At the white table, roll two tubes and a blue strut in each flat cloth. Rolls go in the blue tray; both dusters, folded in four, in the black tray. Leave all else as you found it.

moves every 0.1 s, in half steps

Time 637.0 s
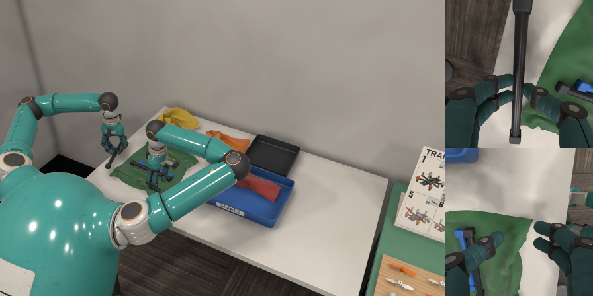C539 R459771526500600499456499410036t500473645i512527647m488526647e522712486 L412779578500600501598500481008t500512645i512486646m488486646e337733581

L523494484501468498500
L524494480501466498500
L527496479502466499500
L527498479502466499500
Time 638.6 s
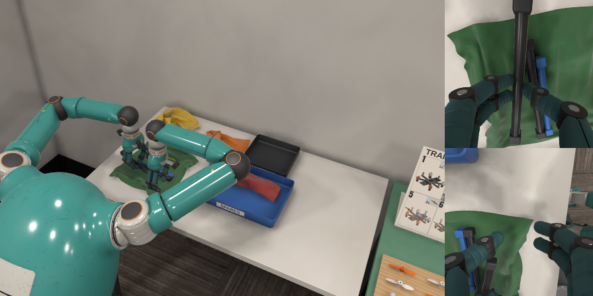C539 R459771526500600499456499410036t500473645i512527647m488526647e522712486 L435779559504600508567491573008t500512645i512486646m488486646e362731581

L526504482501474496500
L524508482501478498500
L521514483501484498500
L521518485503486497500
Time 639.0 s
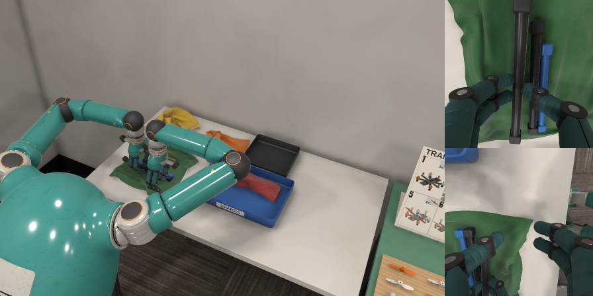C539 R459771526500600499456499410036t500473645i512527647m488526647e522712486 L440781556505599510555489583008t500512645i512486646m488486646e368732579

L518518488501488496500
L510510493501494498500
L503504497500498500500
hold
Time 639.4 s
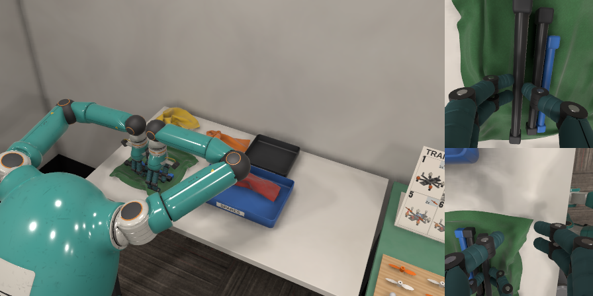C539 R459771526500600499456499410036t500473645i512527647m488526647e522712486 L442783554505599511552488585008t500512645i512486646m488486646e371733579

hold
L499502502
L499506502
L500510500
L500512500
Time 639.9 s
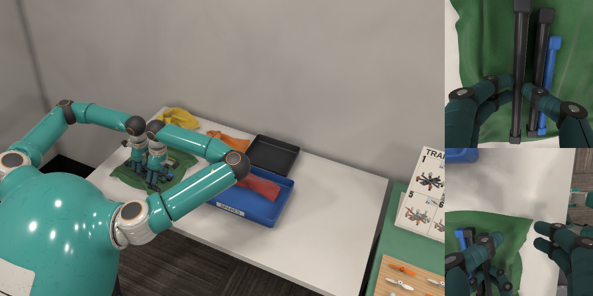C539 R459771526500600499456499410036t500473645i512527647m488526647e522712486 L442784554505599511552488585008t500512645i512486646m488486646e371734579

L500512500
L500510500500498500500
hold
hold
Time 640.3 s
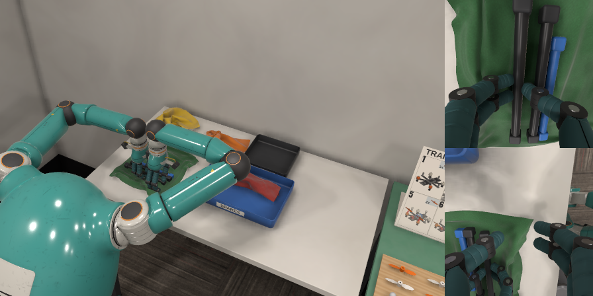C539 R459771526500600499456499410036t500473645i512527647m488526647e522712486 L442786554505599511551488585008t500512645i512486646m488486646e371735579

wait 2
L500502500
hold
L500504500
hold
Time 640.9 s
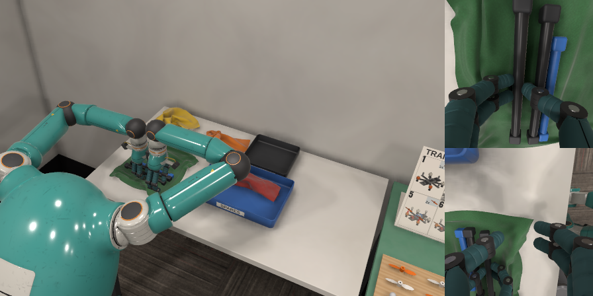C539 R459771526500600499456499410036t500473645i512527647m488526647e522712486 L442786554505599511551488585008t500512645i512486646m488486646e371735579

hold
L500502500
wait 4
L499500498i500510496m500511496
Lt500491496i500507498m500507498
L499500498t500501499i500500499m500501499
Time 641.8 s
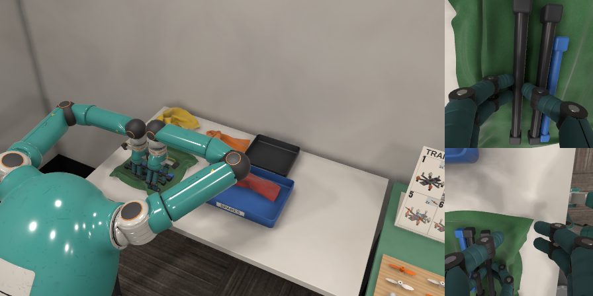C539 R459771526500600499456499410036t500473645i512527647m488526647e522712486 L442787554505599511551488585008t500512645i512486646m488486646e371735579

L499500498t500506500i500497500m500496500
L497500497t500507500i500496500
L497498497t500506501i500496501m500496501
Lt500503501i500498501
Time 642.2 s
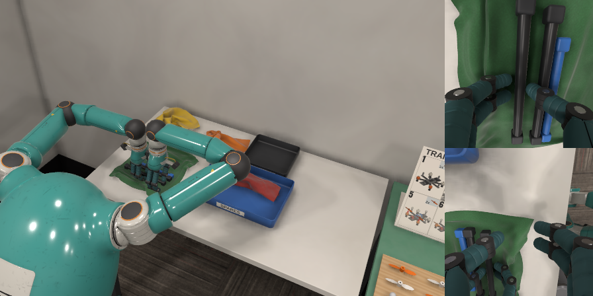C539 R459771526500600499456499410036t500473645i512527647m488526647e522712486 L441786553505599511551488585018t500519645i512483646m488483646e371735579

Lt500501500m500499500
Lt500499500
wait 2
R499502504t500504499i500497499m500497499 L501492498
R498504506501502498500t500502500i500497500m500498500 L501484498
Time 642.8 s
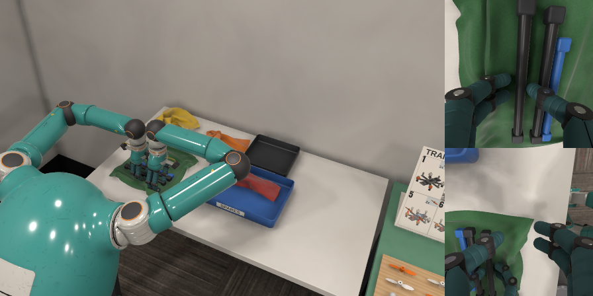C539 R459771526500600499456499410035t500473645i512526647m488526646e522712486 L441786553505599511551488585019t500518646i512482647m488482646e371735579

R496506507t500505499i500496499m500497499 L501478498
R495506509500502500500t500500501i500499500m500499500 L499478498498502501500t500504500i500496500m500496500
R495508511502502501500t500499500 L495478496t500507500i500494500m500494500
R495510511502504501500m500500501 L490478497495500503500t500506500
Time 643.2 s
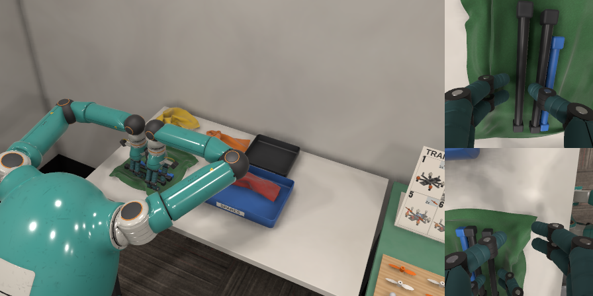C539 R458772528500600500455500411031t500476645i512523646m488524646e521713488 L441781553505599510552489585025t500522646i512479647m488479646e371732579

R495510509t500499500 L480480498495500503500
R495510511500502500500 L471482500495500503500
R493510510500502500500 L466488501495500503500
R493510510500504500500 L466494501495500503500
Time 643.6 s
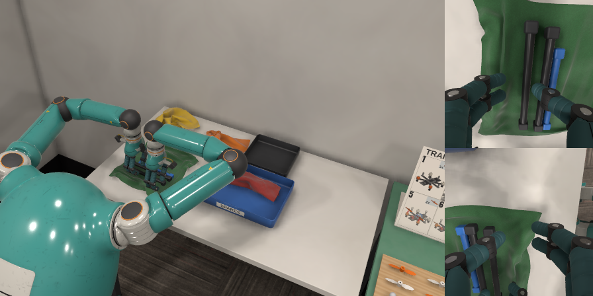C539 R457774530500600500453500412032t500475645i512524646m488524647e520714490 L436777552503600506552493585031t500525646i512476647m488476646e366731580

R493510510 L469498499495500503500
R493510510500504500500 L471502500495500503500
R493510509 L471504500
R495510509502502501500 L471504500498500501500
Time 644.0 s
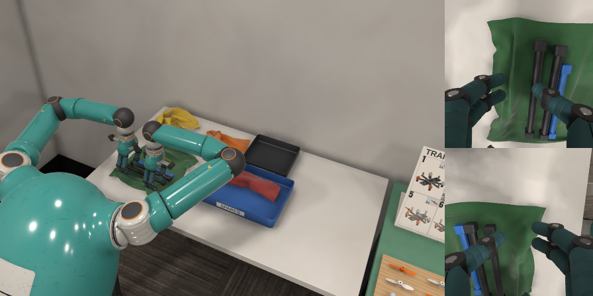C539 R456776533500600500450500413032t500475645i512524646m488524647e518715493 L429777552501600503552497586032t500525646i512476647m488476646e361732581

R495510509502502501500 L473506499498500501500
R494508507500504500500 L475508499498500501500
R495508505 L479508500498500501500
R496506505 L483508501498500501500
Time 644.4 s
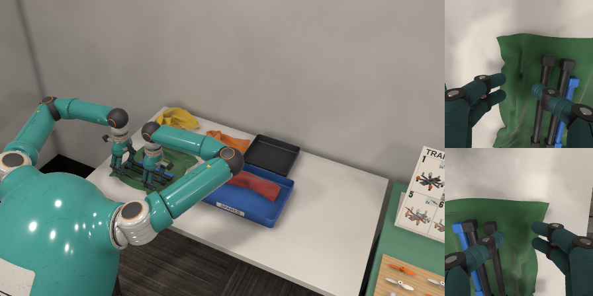C539 R455778534500600500449500414032t500475645i512524646m488524647e518716495 L424779552501600502552498586032t500525646i512476647m488476646e355733582

L489506501498500501500
hold
hold
hold
R498504499500502500500 L500504500
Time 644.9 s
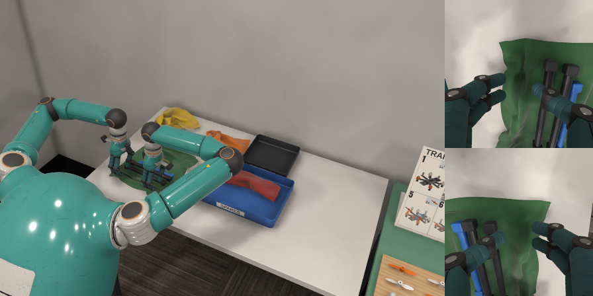C539 R454779535500600500449500414032t500475645i512524646m488524647e517717495 L422780552500600500552500586032t500525646i512476647m488476646e354733582

R498508499500506500500 L502508501500502500500
R499510498500506500500 L502510499
R499512498500506500500 L502512499500502500500
R497512497500508500500 L502514501500504500500
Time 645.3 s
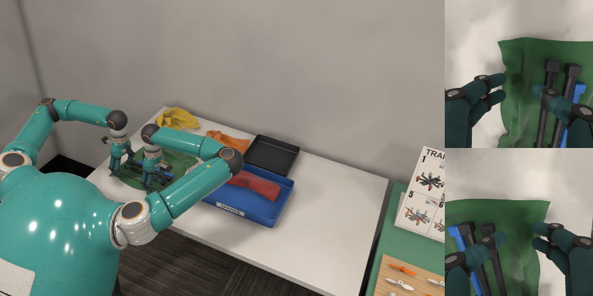C539 R454781534500600500445500416032t500475645i512524646m488524647e517717496 L423782552500600500553500585032t500525646i512476647m488476646e354734582

R496512499500508500500 L502514501
R496512499500508500500 L502514501500502500500
R496512499500508500500 L502512499500504500500
R499510498500506500500 L502510499
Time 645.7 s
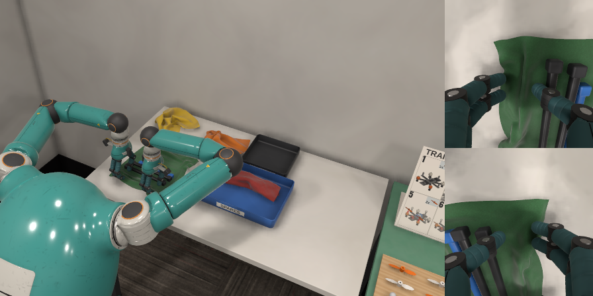C539 R453783534500600500440500420032t500475645i512524646m488524647e517719496 L423785552500600500555500583032t500525646i512476647m488476646e355736582

R499508498500506500500 L502510501500502500500
R500506500 L500506500
hold
R500500500
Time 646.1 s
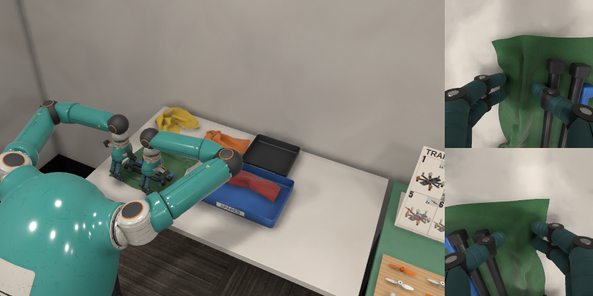C539 R453785534500600500438500421032t500475645i512524646m488524647e517719497 L423786552500600500556500583032t500525646i512476647m488476646e355737582

hold
R500500500
R500504500 L500504500
R500508500 L500508500
R500510500 L500510500
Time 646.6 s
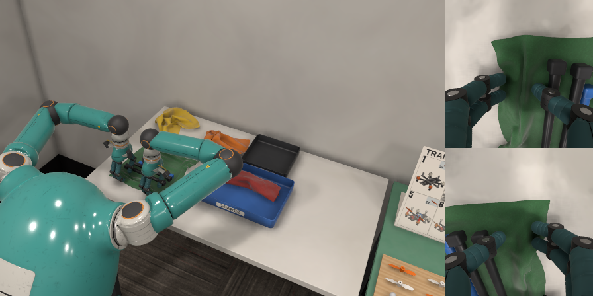C539 R453786534500600500438500421032t500475645i512524646m488524647e517720497 L423787552500600500556500583032t500525646i512476647m488476646e355737582

R500510500 L500510500
R500510500 L500508500
Rm500501500
Li500499500
R500506500
Ri500501501
R500504500 L500504500m500499501
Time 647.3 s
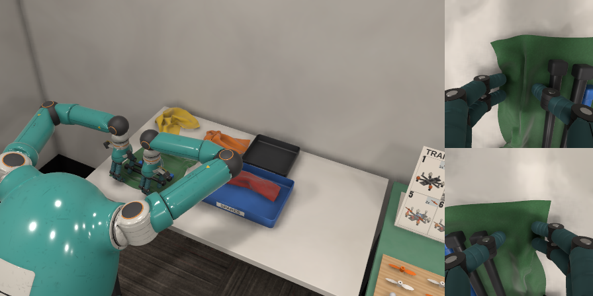C539 R453786534500600500438500421032t500475645i512523646m488524646e517720497 L423787552500600500556500583031t500525646i512476646m488477646e355738582

Rm500501501
hold
Li500499501
hold
Rm500502501 Lm500498501
Ri500502501
Rt500504500i500497500m500497500 L501504502t500496500i500503501m500503501
R501506502t500505500i500495500m500495500 Lt500495500i500505500m500505500
R503506503 L503506505t500495500
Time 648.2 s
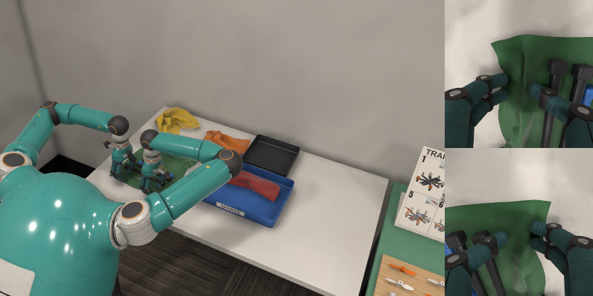C539 R453786534500600500438500421025t500478645i512520646m488520646e517720497 L423787552500600500556500583025t500521646i512479647m488480647e355738582

R505504505t500505500i500495500m500496500 L504506507t500495500i500506500m500506500
R505504505t500504500i500496500m500496500 Lt500495500i500505500m500505500
R505506505t500504500i500496500m500496500 L503504505t500495500i500505500m500505500
R505506504t500504500i500496500m500496500 L503504505t500495500i500505500m500505500
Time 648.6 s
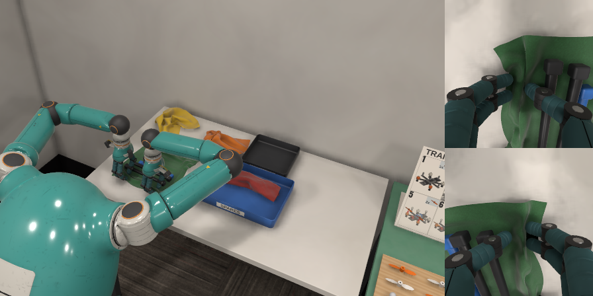C539 R454786535500600500438500422015t500483645i512515646m488516646e517720497 L424787553500600500556500583013t500515645i512485646m488485646e355738582

R505506504t500504500i500496500m500496500 L503504505t500495500i500504500m500504500
R505504504t500504501i500496501m500496501 L503506505t500495500i500504500m500504500
R505506504t500504501i500496501m500496501 L503506505t500495500i500504500m500504500
R503506505t500504500i500496500m500496500 L503506505t500496500i500504500m500504500
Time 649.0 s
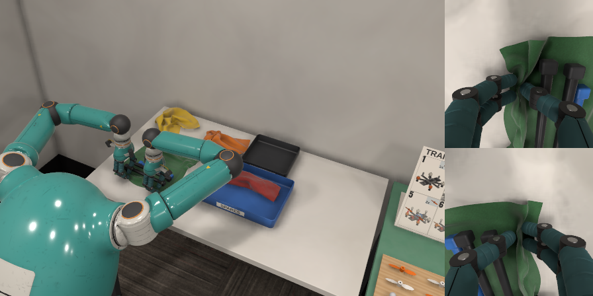C539 R455786536500600500438500421006t500488645i512511647m488511647e518721497 L425787554500600500556500583002t500509645i512490646m488490646e355738582

R505506505t500505500i500495500m500495500 L503504505t500496500i500504500m500504500
Rt500505500i500495500m500495500 L503506505t500496500i500504500m500504500
Ri500496500m500496500 Lt500496500i500504500m500504500
R502506501t500504500i500495500m500495500 Lt500496500i500504500m500504500
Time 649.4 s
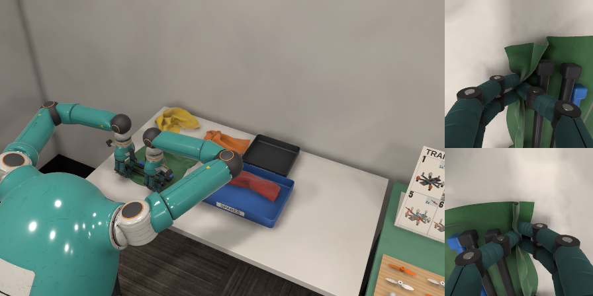C539 R455786536500600500438500421000t500492646i512506647m488506647e518721497 L425787555500600500556500583000t500506646i512493647m488493647e355738582

R502506501t500505500i500495500m500495500 L499506502t500501500i500505500m500505500
Rt500500499i500495500m500495500 L499506502i500506500m500501500
Rt500506497i500495498m500495498 Lt500500499i500506499
R502506501t500517492i500487494m500487494 L501506502t500488495i500507496m500508496
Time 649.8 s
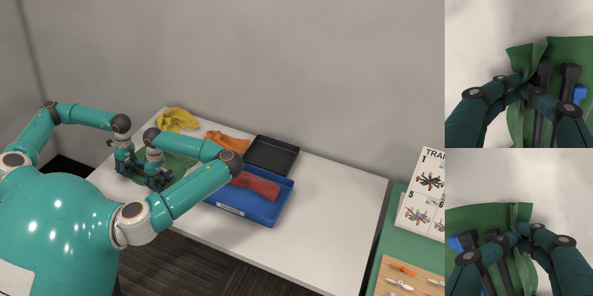C539 R455786536500600500438500421000t500492646i512504647m488504647e518721497 L425787555500600500556500583000t500509646i512496647m488494647e355738582

Rt500526486i500481490m500482490 Lt500479489i500513492m500515492
Rt500528483i500479488m500480488 Lt500472484i500519489m500521489
Li500520489
L498504499t500474484
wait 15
R500498500500498500500 L500498500
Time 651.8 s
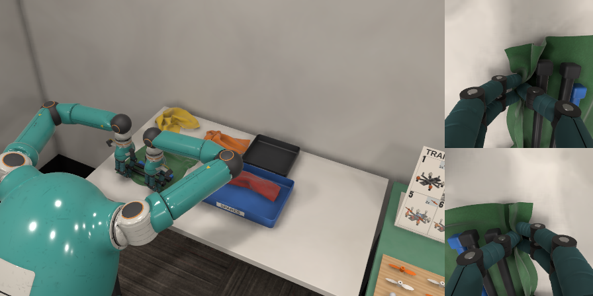C539 R455786537500600500438500421000t500493646i512504647m488504647e518721497 L425787555500600500556500583000t500506645i512495646m488495646e356738582

R500492500 L500494500
R499486502500496500500 L502488501500498500500
R501482504498496499500 L502484501
R501480504498496499500 L503482503498498501500
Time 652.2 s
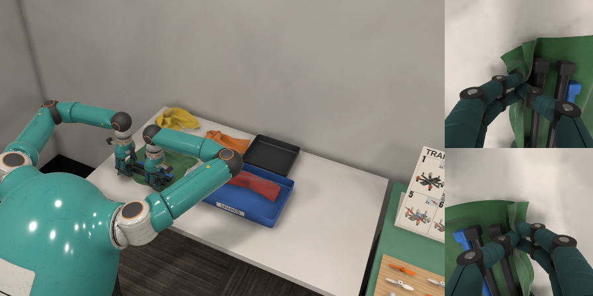C539 R455783537500600500440500420000t500493646i512504647m488504647e517720497 L426785555500600500555500583000t500506645i512495646m488495646e356737582

R500480506498494501500 L503482505495498503500
R504480509495494503500 L504482507495498503500
R506480514493494504500 L506482510493498504500
R508482517493494504500 L507484512491498504500
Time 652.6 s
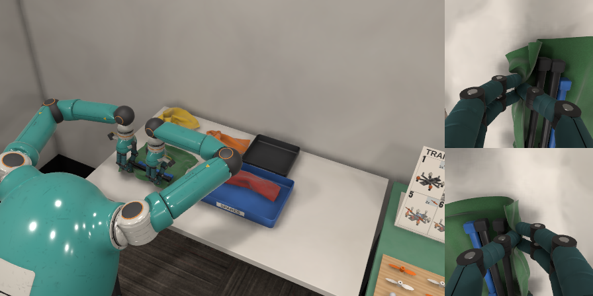C539 R456778539498600496444495417000t500493646i512504647m488504647e517719497 L427781557497600495554506584000t500506645i512495646m488495646e357735582

R507486519491494504500 L509486513491498504500
R507488519490496506500 L508488515490498506500
R507490519490496506500 L508492515488498505500e509486498
R510492517488496505500 L509494513490498506500e509484498
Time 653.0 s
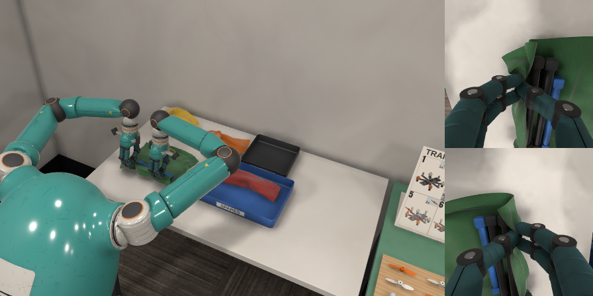C539 R457776543494599488447487416000t500493646i512504647m488503647e515719499 L428778560494599487552514584000t500506645i512495646m488495646e359733581

R510494517488496505500 L506496514490498506500e507482498
R508496517490498506500 L507498512491500504500e509494498
R506500514493498504500 L506498510493498502500e509496498
L503500505e506504500
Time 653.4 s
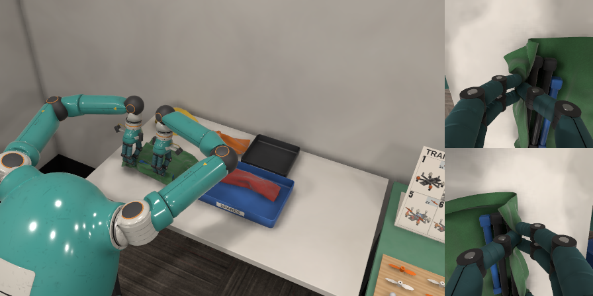C539 R459775546491598481450480416000t500493646i512504647m488503647e514720501 L430778562491598481550521584000t500506645i512495646m488495646e361732581

Le500500500
hold
R500498500
hold
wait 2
